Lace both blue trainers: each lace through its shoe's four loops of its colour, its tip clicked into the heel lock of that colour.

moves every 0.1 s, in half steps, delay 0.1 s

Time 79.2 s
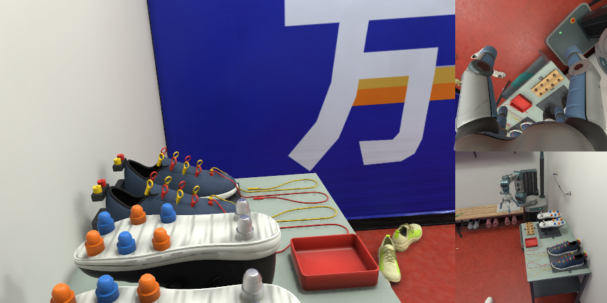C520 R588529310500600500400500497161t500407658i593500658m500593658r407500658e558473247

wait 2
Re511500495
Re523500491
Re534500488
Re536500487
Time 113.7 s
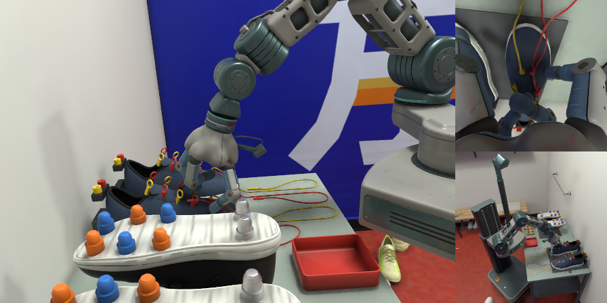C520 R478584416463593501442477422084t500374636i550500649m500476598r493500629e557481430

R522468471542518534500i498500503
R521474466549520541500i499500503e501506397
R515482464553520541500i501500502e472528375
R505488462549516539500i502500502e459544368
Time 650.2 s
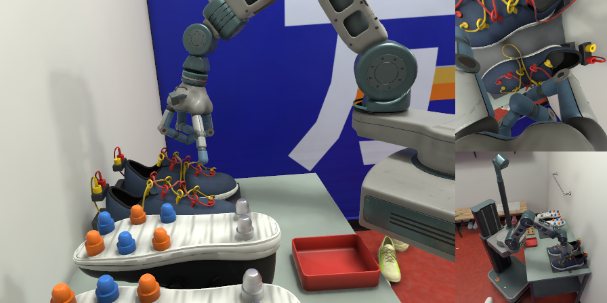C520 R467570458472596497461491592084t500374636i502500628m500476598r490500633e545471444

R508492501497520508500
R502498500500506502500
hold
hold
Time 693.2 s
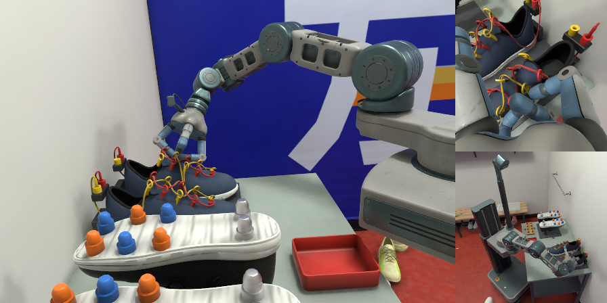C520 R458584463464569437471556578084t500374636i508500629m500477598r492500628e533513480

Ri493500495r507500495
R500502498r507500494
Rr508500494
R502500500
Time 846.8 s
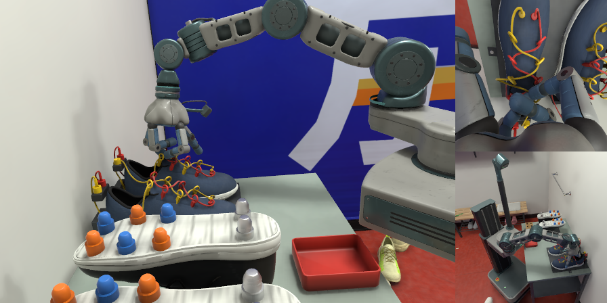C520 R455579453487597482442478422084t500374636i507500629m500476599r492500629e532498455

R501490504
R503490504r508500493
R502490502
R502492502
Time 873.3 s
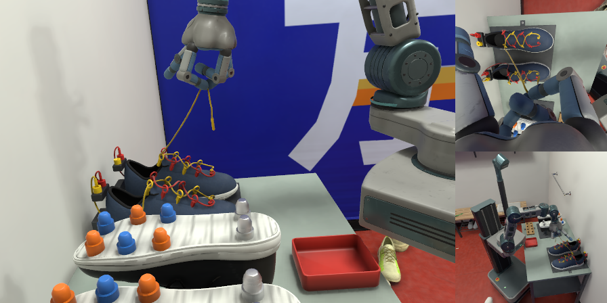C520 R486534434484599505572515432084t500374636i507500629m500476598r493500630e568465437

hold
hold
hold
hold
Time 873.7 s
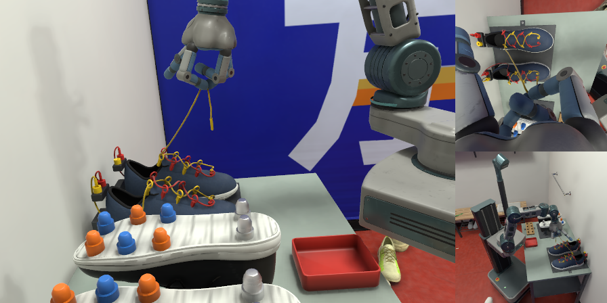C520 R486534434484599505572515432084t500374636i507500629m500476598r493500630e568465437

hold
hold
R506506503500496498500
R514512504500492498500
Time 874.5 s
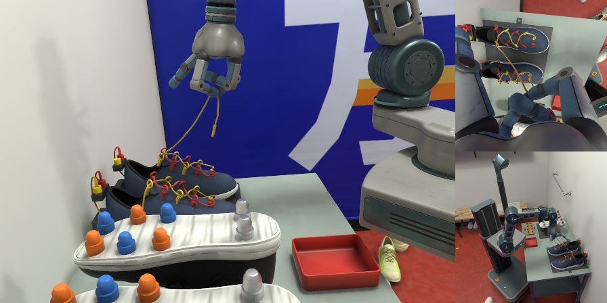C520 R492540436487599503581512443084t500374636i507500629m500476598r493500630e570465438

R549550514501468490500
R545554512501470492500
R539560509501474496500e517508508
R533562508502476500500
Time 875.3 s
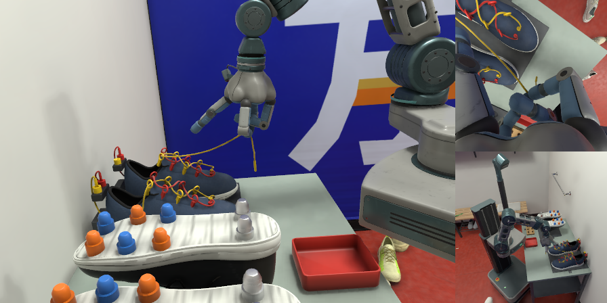C520 R508565440492600502597508479084t500374636i507500629m500476598r493500630e577466441

R510552501502490502500
R506548503502494502500
R504544503500494502500
R502542500499494504500
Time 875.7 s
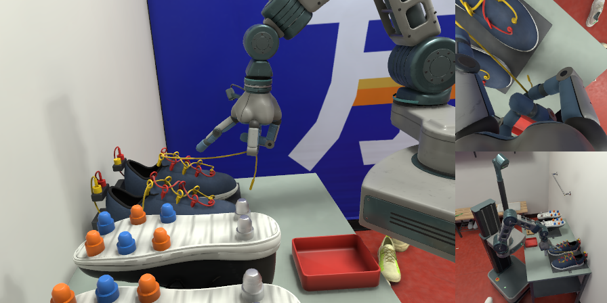C520 R510576440490600502598510485084t500374636i507500629m500476598r493500630e574468441

R502540500
R502534500502498502500
R502524500500498502500
R502516500500498502500
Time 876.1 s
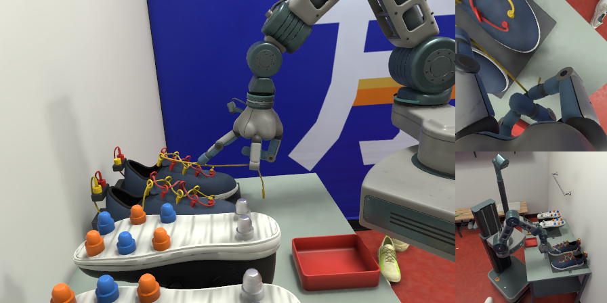C520 R510584440489599502599511488084t500374636i507500629m500476598r493500630e570470441

hold
hold
hold
hold
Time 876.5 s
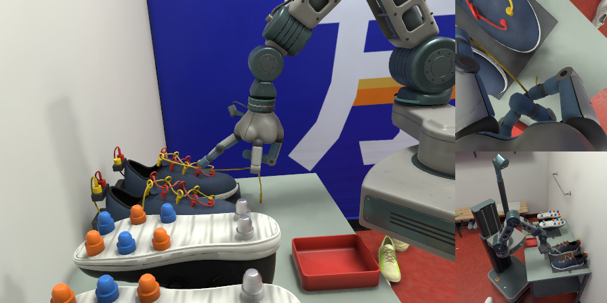C520 R510586440488599502599512489084t500374636i507500629m500476598r493500630e570470441

hold
hold
hold
hold
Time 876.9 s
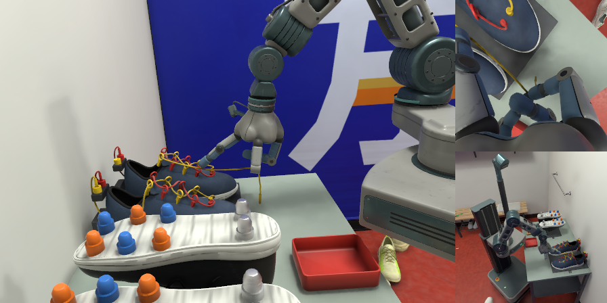C520 R510585440488599502599512489084t500374636i507500629m500476598r493500630e570470441

hold
hold
hold
R500504500
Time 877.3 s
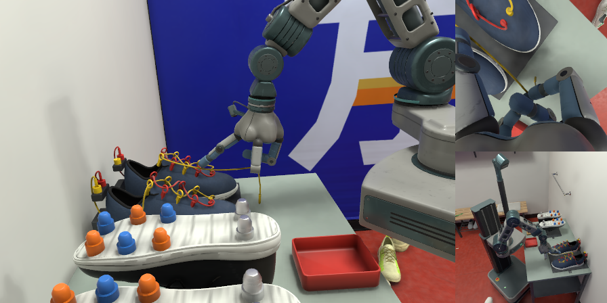C520 R510585440488599502599512489084t500374636i507500629m500476598r493500630e570470441

R500506500
R498512500
R496516499
R490516499
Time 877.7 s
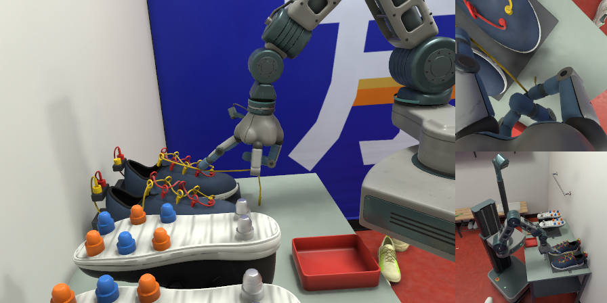C520 R510587440488599502599512489084t500374636i507500629m500476598r493500630e569471441

R486514498
R482514498
R480514497
R478514497
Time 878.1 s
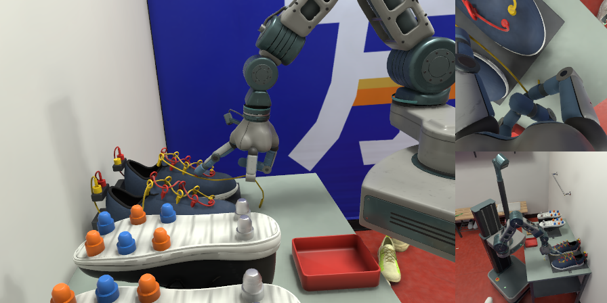C520 R507591440488599501599512489084t500374636i507500629m500476598r493500630e564473441

R476516495
R476516495
R478516495
R480516495
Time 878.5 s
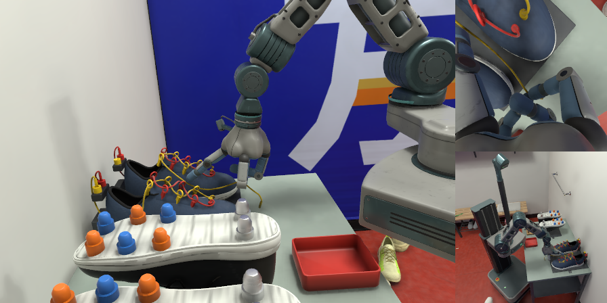C520 R502594439488599501599512489084t500374636i507500629m500476598r493500630e559476440

R482516498e484518500
R486514498
R492508499
R496502499
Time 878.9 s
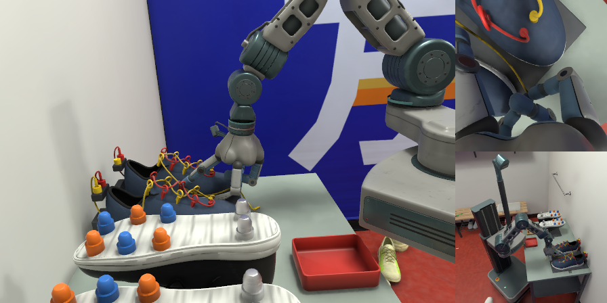C520 R498597438488599501599512489084t500374636i507500629m500476598r493500630e555479440

hold
hold
R500500500
hold
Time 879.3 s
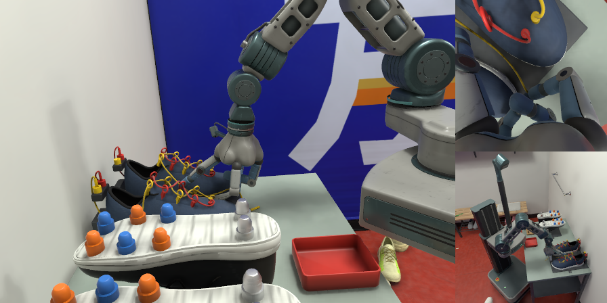C520 R498597438488599502599512489084t500374636i507500629m500476598r493500630e554479440

hold
hold
hold
hold
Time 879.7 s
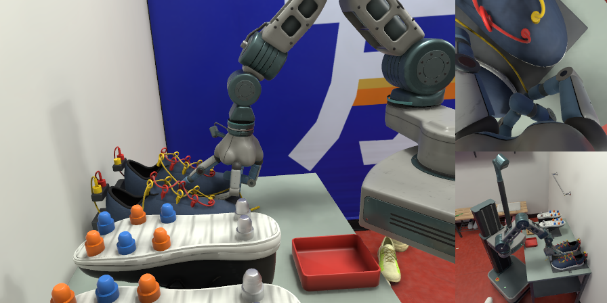C520 R498597438488599502599512489084t500374636i507500629m500476598r493500630e554479440

hold
hold
hold
hold
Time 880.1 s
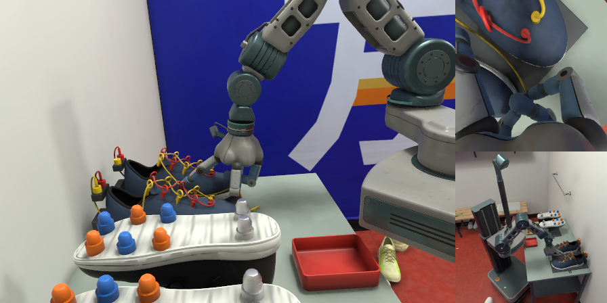C520 R498597438488599502599512489084t500374636i507500629m500476598r493500630e554479440

hold
hold
hold
hold
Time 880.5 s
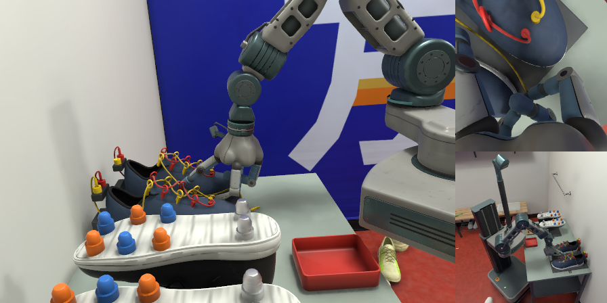C520 R498597438488599502599512489084t500374636i507500629m500476598r493500630e554479440

hold
hold
R502498500
R504496503500500502500
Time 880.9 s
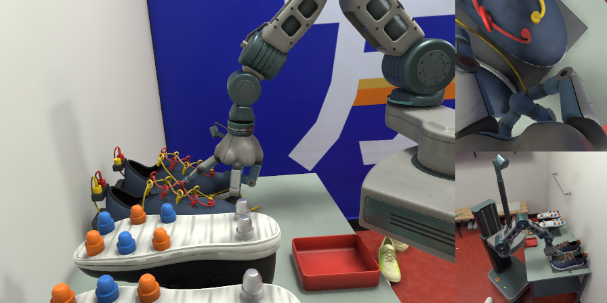C520 R498597438488599502599512489084t500374636i507500629m500476598r493500630e554479440

R507490505
R509488507501500504500
R509488509501500504500
R509488511501502504500
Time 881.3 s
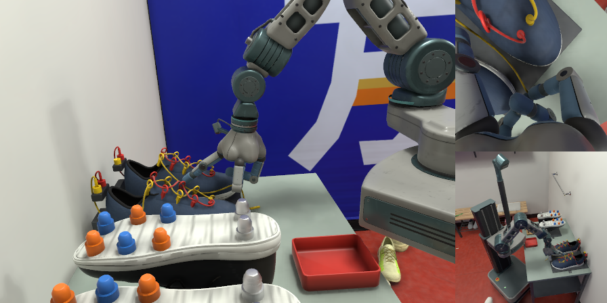C520 R499595439486599502598514489084t500374636i507500629m500476598r493500630e557478440

R505494511499502504500
R499502508499502504500
R496508503
R494512501
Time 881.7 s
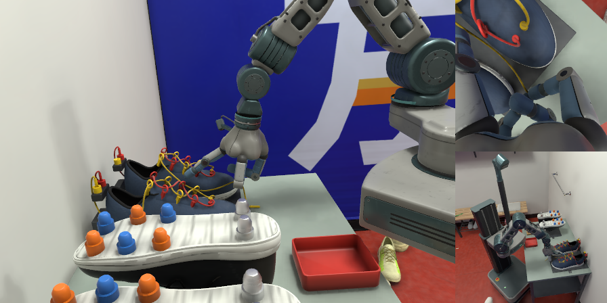C520 R500595441483599502598517488084t500374636i507500629m500476598r493500630e560477441

R494512499
R494508499
hold
R500500500
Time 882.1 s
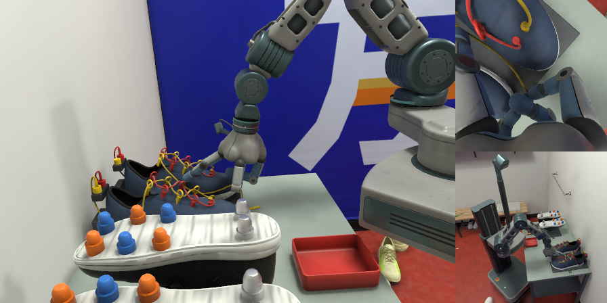C520 R499597441483599502598517488084t500374636i507500629m500476598r493500630e557478441

hold
hold
hold
hold
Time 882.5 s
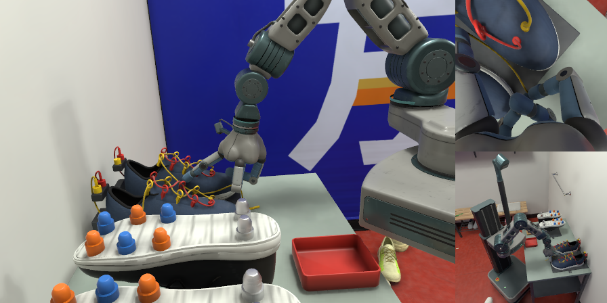C520 R499597441483599502598517488084t500374636i507500629m500476598r493500630e557478441

hold
hold
hold
hold
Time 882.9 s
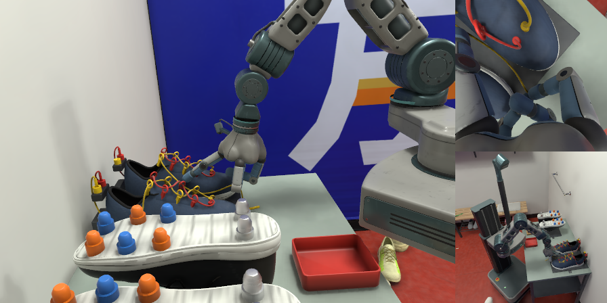C520 R499597441483599502598517488084t500374636i507500629m500476598r493500630e557478441

hold
hold
hold
hold
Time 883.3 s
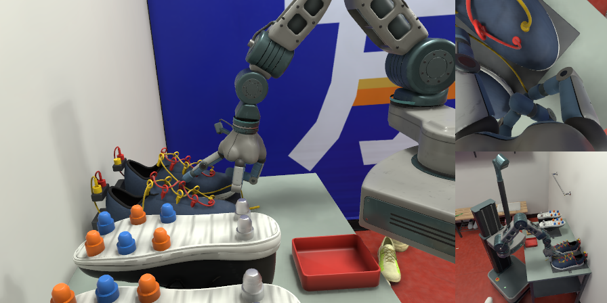C520 R499597441483599502598517488084t500374636i507500629m500476598r493500630e557478441

Ri494500500
Ri496500502
Ri510500508
Ri510500508r508500492
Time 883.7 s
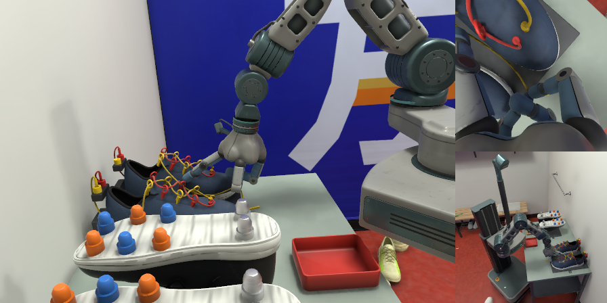C520 R499597441483599502598517488084t500374636i507500633m500476598r493500630e557478441

Ri511500507r508500493
Ri508500506r507500494
Ri507500505r507500495
Ri505500504r506500494
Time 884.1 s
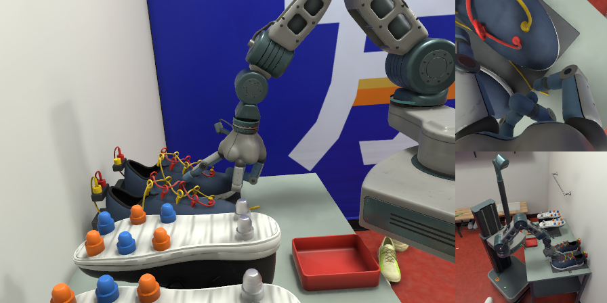C520 R499597441483599502598517488083t500374636i520500642m500476598r502500622e557478441

Ri504500504r506500494
Ri504500504r506500493
Ri504500504r506500493
Ri504500504r506500492
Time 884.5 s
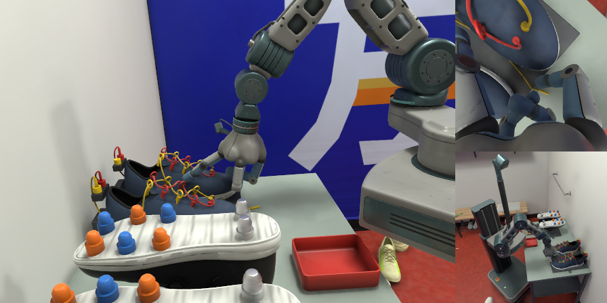C520 R499597441483599502598517488083t500374636i525500647m500476596r506500621e557478441

Ri504500503r506500492
Ri504500503r506500492
Ri504500503r506500492
R500498500i504500503r506500491
R502494498i504500503r506500491
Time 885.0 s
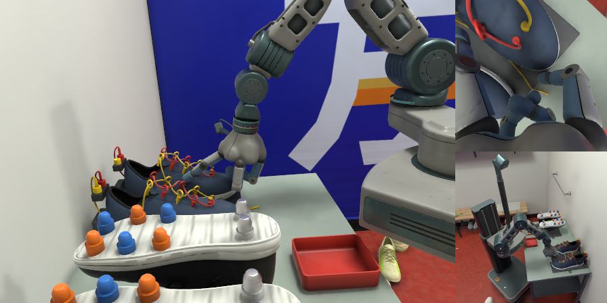C520 R499597441483599502598517488083t500374636i531500652m500476595r508500620e557478441

R510486497500504498500i504500503r506500491
R521478497501506496500i504500503r506500490
R534476498499510496500i504500503r506500490
R551478499499514496500i504500503r506500490
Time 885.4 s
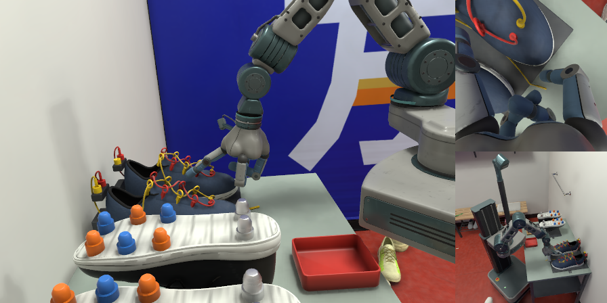C520 R502593441484599503598516485083t500374636i535500655m500476594r509500620e560476440

R559482498499524496500
R553486497499540496500r506500490
R541492495498560498500
R527496497500578500500
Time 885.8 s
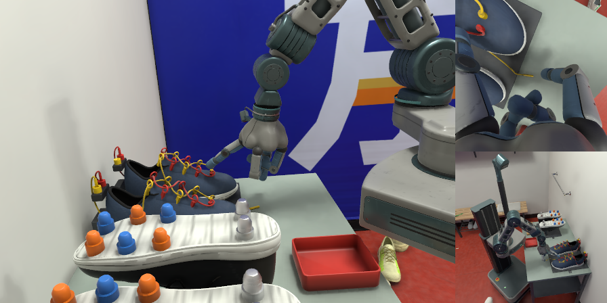C520 R513590441488599505591513462083t500374636i539500658m500476594r510500619e569472440

R516500498502590500500
R510500497502596500500e498510484
R508502497504598501500e492512483
R508502497504598501500
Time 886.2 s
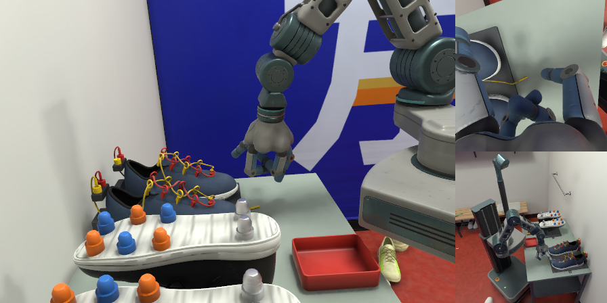C520 R517589440493599513548514413083t500374636i539500658m500476594r510500619e570471437

R496506497504596501500
R486510500506596501500
R482514500506596499500
R478514499506596497500
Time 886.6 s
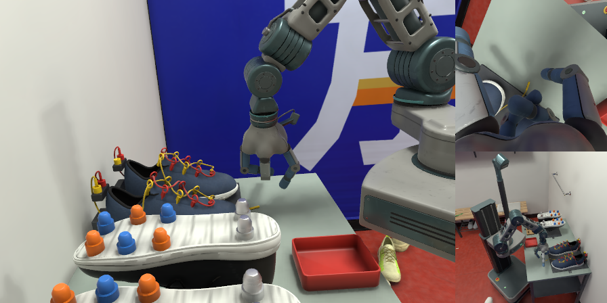C520 R516591440504598518479518404083t500374636i539500658m500476594r510500619e564474434

R476514499506596497500
R476514499507596495500e453538506
R476516499505594495500
R478516499503592494500
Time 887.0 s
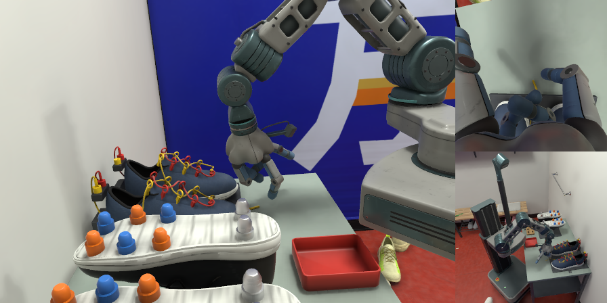C520 R512594440519597514422524442083t500374636i539500658m500476594r510500619e553481434

R480514499503578496500
R486508500501556496500
R492502499500534498500
R496502499
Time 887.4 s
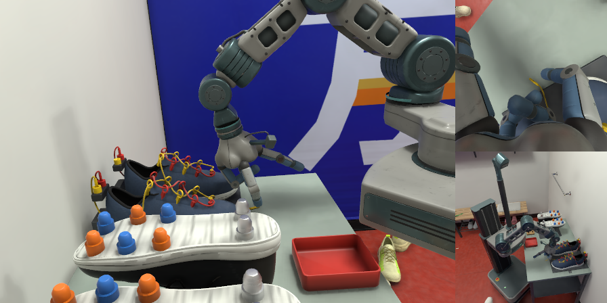C520 R508596439528596504405528487083t500374636i539500658m500476594r510500619e546487439

hold
hold
Rt500514511i493500492m500509513r497500496
Rt500554530i483500470m500533527r471500508
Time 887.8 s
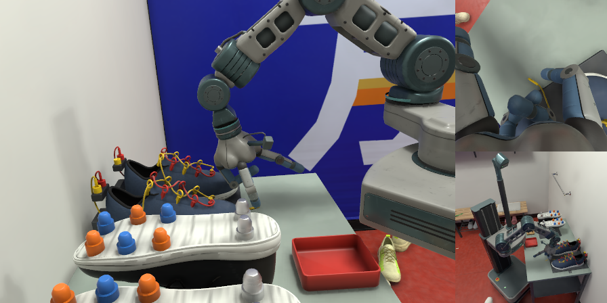C520 R508597439528596503404528490083t500374636i539500658m500476594r510500619e545487439

Rt500595528i482500471m500543531r471500505
Rt500604509i490500479m500535522r480500502
Ri500500493r492500497
Rt500534491i501500496m500508502r496500498
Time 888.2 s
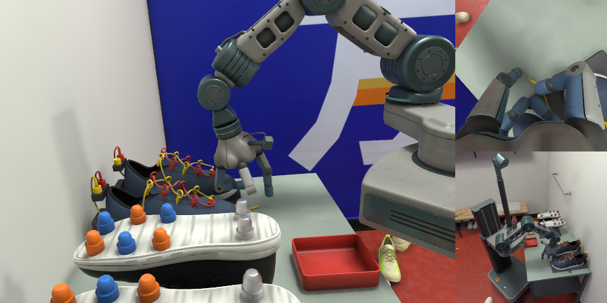C520 R508597439528596503404528490018t500478665i521500629m500514623r482500625e545487439

Rt500513495i500500496m500504501
Ri499500496
hold
Rt500494501m500495502
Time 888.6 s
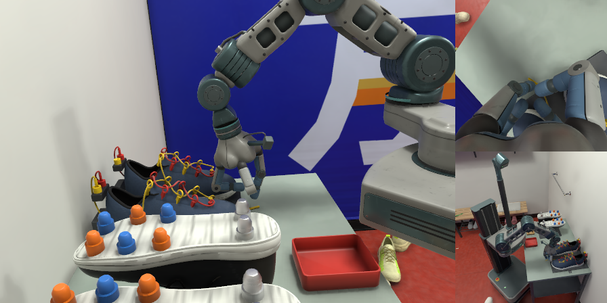C520 R508597439528596503404528490002t500499658i521500625m500520625r479500624e545487439

Rt500492501m500495502
Rt500492501m500495502
Rt500479507m500495502
Rt500473508m500495501
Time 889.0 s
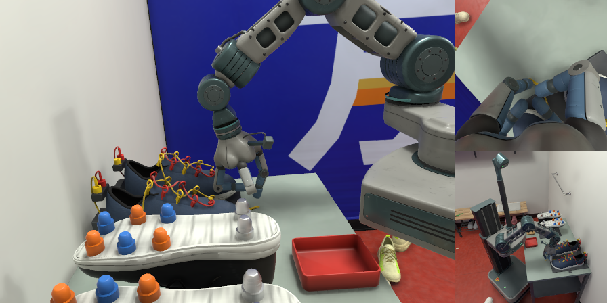C520 R508597439528596503404528490005t500491659i521500625m500515627r479500624e545487439

Rt500473507m500495501
Rt500472504m500494500
Rt500472501m500494498
Rt500472499m500493497
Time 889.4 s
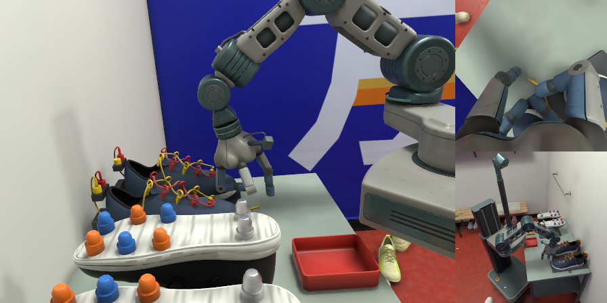C520 R508597439528596503404528490035t500455668i521500625m500509628r479500624e545487439

Rt500473496m500493496
Rt500474495m500493496
Rt500477493m500493496
Rt500481493m500494496
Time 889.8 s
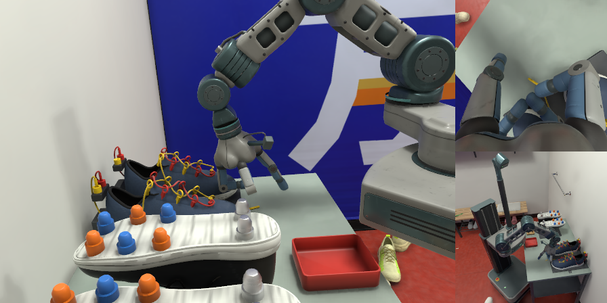C520 R508597439528596503404528490062t500420664i521500625m500501623r479500624e545487439

Rt500493496m500495500
Rt500487493m500494497
Rt500482490m500494494
Rt500479488m500494492
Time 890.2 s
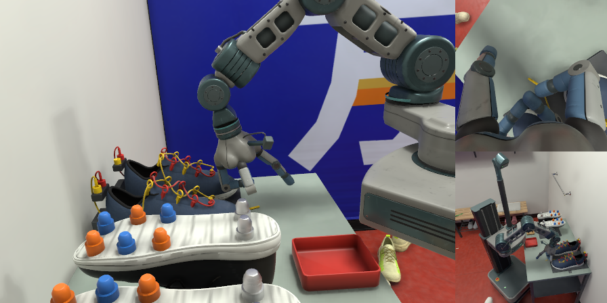C520 R508597439528596503404528490072t500403656i521500625m500494621r479500624e545487439

Rt500481487m500494492
Rt500485488m500494494
Rt500488489m500494494
Rm500495494
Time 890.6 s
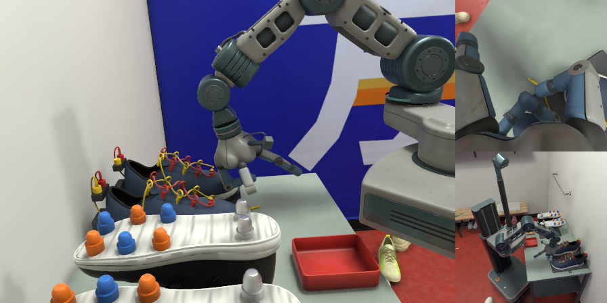C520 R508597439528596503404528490089t500379641i521500625m500487612r479500624e545487439

Rm500495494
Rm500495494
Rm500495494
Rm500495493
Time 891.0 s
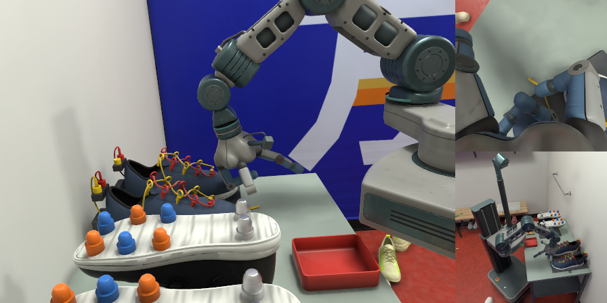C520 R508597439528596503404528490086t500376638i521500625m500481605r479500624e545487439

hold
hold
R500506500500502500500m500499498
R500514500
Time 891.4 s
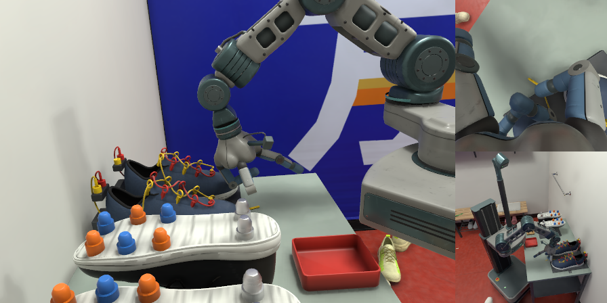C520 R508597439528596503404528490082t500376638i521500625m500477599r479500624e545487439

R500528500500502500500
R500540500500502500500
R500544500
R500542500
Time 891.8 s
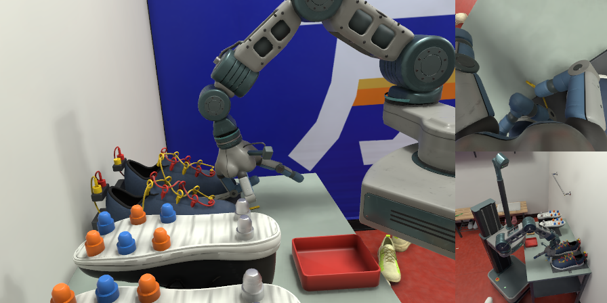C520 R508603439528596503404528492081t500376638i521500625m500476598r479500624e542490439

R500534500
R500526500
R500516500
R500508500
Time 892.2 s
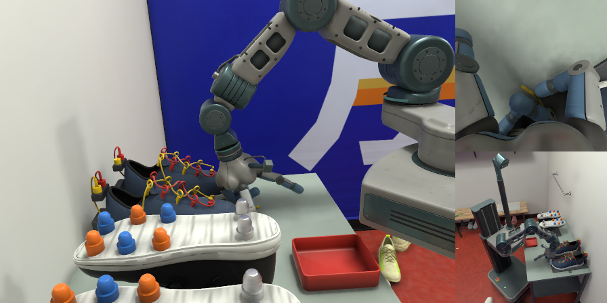C520 R508610439528596503404528492081t500376638i521500625m500476598r479500624e539495439

hold
R502504500500502500500
hold
hold
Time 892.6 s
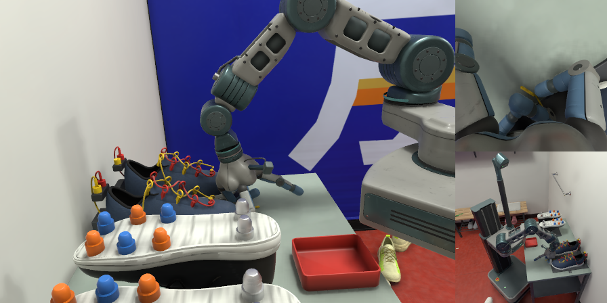C520 R508611439527596503404527492081t500376638i521500625m500476598r479500624e539495439

Ri495500502r505500502
hold
Ri495500502r505500502
Ri495500502r505500502
Ri495500502r505500502
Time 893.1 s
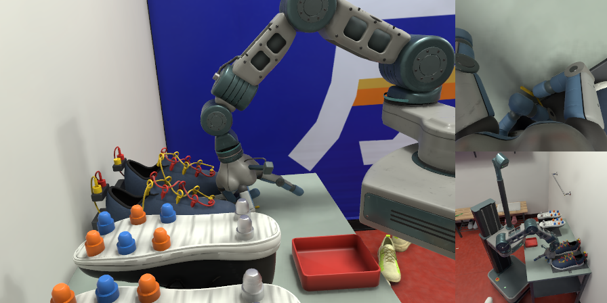C520 R508611439527596503404527492081t500376638i517500626m500476598r483500626e539495439

Ri495500501r505500501
Ri494500500r506500501
Ri494500499r506500499
Ri493500498r506500498
